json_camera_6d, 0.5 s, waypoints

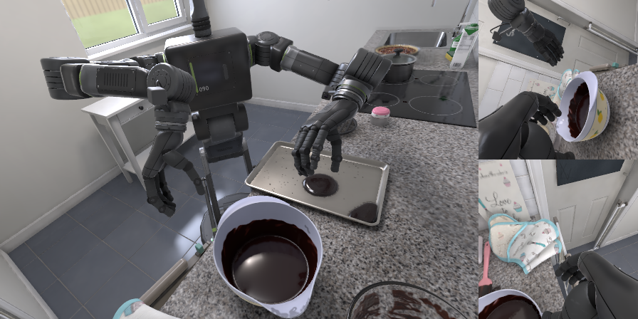R -109 78 470, 54 83 13, -84 54 3, 58, tips 15 10 124, 21 84 126, 4 84 125, -12 84 122, -27 84 109. L 166 17 494, 5 99 9, 96 -7 27, 59, tips 15 -10 124, 21 -84 125, 4 -84 125, -13 -85 121, -28 -88 109. Camera 543, -13 -79 -61
{"right": {"position": [-0.109, 0.078, 0.470], "rotation": [0.047, 0.128, -0.991, -0.839, 0.544, 0.031], "gripper": 0.058, "thumb": [0.015, 0.010, 0.124], "index": [0.021, 0.084, 0.126], "middle": [0.004, 0.084, 0.125], "ring": [-0.012, 0.084, 0.122], "little": [-0.027, 0.084, 0.109]}, "left": {"position": [0.166, 0.017, 0.494], "rotation": [-0.273, -0.073, 0.959, 0.961, -0.073, 0.268], "gripper": 0.059, "thumb": [0.015, -0.010, 0.124], "index": [0.021, -0.084, 0.125], "middle": [0.004, -0.084, 0.125], "ring": [-0.013, -0.085, 0.121], "little": [-0.028, -0.088, 0.109]}}

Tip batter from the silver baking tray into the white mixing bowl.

{"right": {"position": [-0.150, 0.024, 0.528], "rotation": [0.049, 0.134, -0.990, -0.839, 0.544, 0.033], "gripper": 0.062, "thumb": [0.015, 0.008, 0.124], "index": [0.021, 0.086, 0.126], "middle": [0.004, 0.086, 0.125], "ring": [-0.012, 0.085, 0.122], "little": [-0.027, 0.087, 0.109]}, "left": {"position": [0.190, -0.046, 0.546], "rotation": [-0.272, -0.079, 0.959, 0.961, -0.072, 0.267], "gripper": 0.062, "thumb": [0.015, -0.008, 0.124], "index": [0.021, -0.086, 0.125], "middle": [0.004, -0.085, 0.125], "ring": [-0.013, -0.086, 0.121], "little": [-0.028, -0.089, 0.109]}}
